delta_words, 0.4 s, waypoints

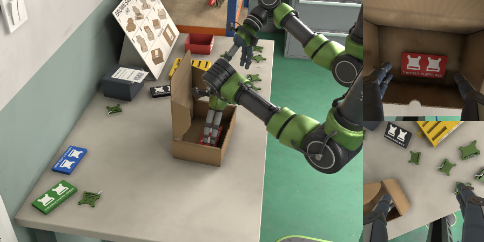R 169 738 1297, -30 95 -6, 65 25 71, 126, tips 0 -75 145, 12 74 147, -12 74 147. L 93 819 1069, -10 99 2, 29 0 96, 126, tips 0 73 145, 12 -71 146, -12 -71 147. Base. Camera 868, -1 60 80, 100 1 0

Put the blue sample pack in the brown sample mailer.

R right 0t500500500i500500500 L right 15 up 85 near 44 tipaway 1 ccw 4 tipright 1 close 1t500500500i500500500m500500500
